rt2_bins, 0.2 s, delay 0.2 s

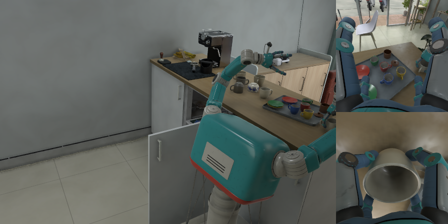R 590 -146 887, -1 0 -100, 43 90 0, 57, tips 0 -36 123, 35 0 123, 0 35 123, -36 0 123. L 492 162 1171, 87 -48 -14, -22 -62 76, 126, tips 0 73 123, 73 0 123, 0 -73 123, -73 0 123. Base. Camera -936 -841 1618, 50 75 -43, 84 -54 3

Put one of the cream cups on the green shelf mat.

0 128 128 139 130 119 128 168 128 128 128 128 128 128 128 128 128 128 128 128 128 128 128 128 128 128 0 128 128 128 128 128 128 128 128 128 128 128 128 128 128 128
